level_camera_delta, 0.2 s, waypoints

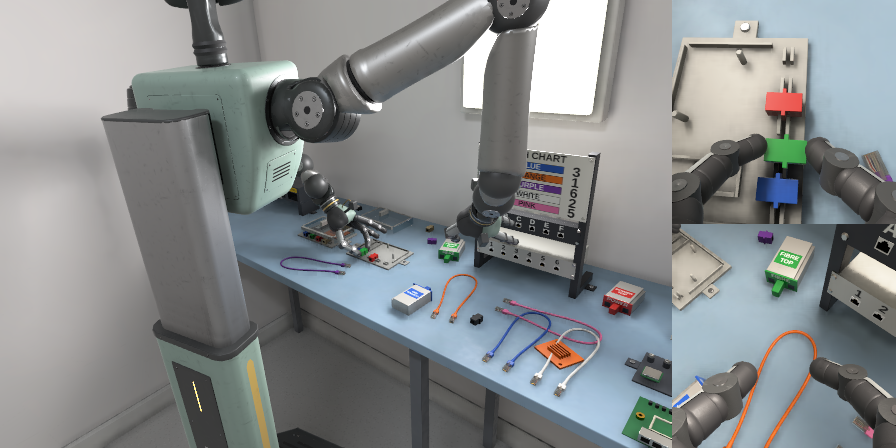R 273 491 970, 1 70 71, 100 0 -1, 34, tips 0 -27 145, 23 103 129, 0 25 147, -23 102 130. L 23 625 1219, 52 76 -38, -70 13 -71, 24, tips 0 23 145, 23 -90 139, 0 -19 147, -23 -90 139. Base. Camera 660, -4 40 91, 100 9 0

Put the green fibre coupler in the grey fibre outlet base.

R500500500500500500501t500499500i500499500m500501500r500500501 L506496499499500501485t500496499i500500500m500506498r500500500 B500500500
